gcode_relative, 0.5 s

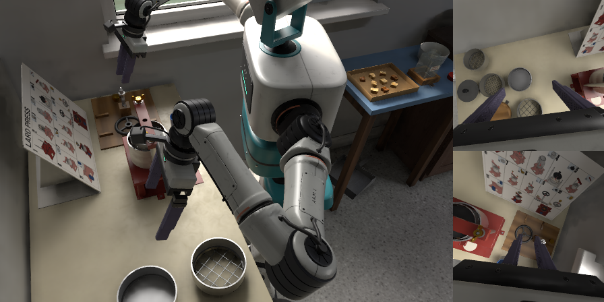R 511 -276 249, 32 -2 -95, 47 -86 18, 32. L 369 309 312, 34 7 -94, 21 -98 0, 128. Base. Camera 284 798 997, -8 -69 -72, -100 8 4

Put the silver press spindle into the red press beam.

T1 G91 G1 X31.1 Y-81.7 Z-43.4 A-3.0 B14.8 C33.7 S32.3
